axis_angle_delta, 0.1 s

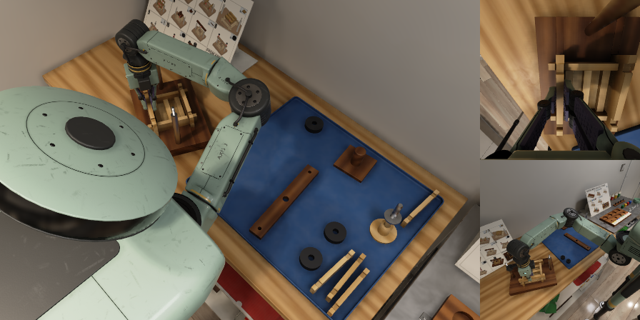R 496 455 89, 0 0 -100, 89 -45 0, 11. Base. Camera 54 -348 1046, 42 39 -82, 70 -71 2

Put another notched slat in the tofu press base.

position: 0.0 0.0 -0.5; rotation: -0.79 -0.61 0.10 0.4; gripper: 0.0
base: 0.0 0.0 0.0
